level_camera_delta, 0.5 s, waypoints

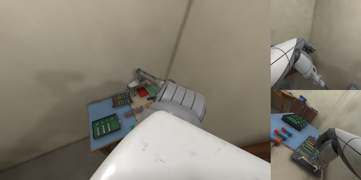R -53 724 610, -22 96 -16, -87 -27 -40, 36, tips 14 25 134, 25 77 135, 6 77 135, -11 78 132. L -416 66 -308, -13 67 73, 99 11 7, 104, tips 9 10 133, 25 -112 135, 7 -113 135, -11 -113 131. Base. Head -58 47. Camera 822, 0 74 68, 100 0 0

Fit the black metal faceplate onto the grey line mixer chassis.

R497559502499501500501t500500500i500500500m500500500 L500500500500500500500 B500500500
